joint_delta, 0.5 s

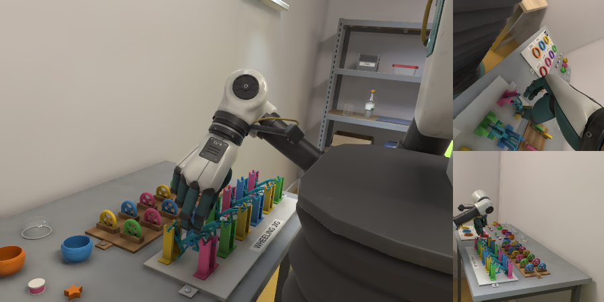R joints 4 6 116 -141 105 96, 344 -69 98, 23 -8 -97, -8 99 -10, 25, tips 15 27 125, 23 67 125, 7 68 126, -10 40 66, -22 39 59. Torso joints 370. Base. Camera 93 383 359, 41 -87 -26, -89 -45 10

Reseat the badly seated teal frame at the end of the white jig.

R473494453481434449477t500512500i500490500m500488500r500500500l501500499 B500500500
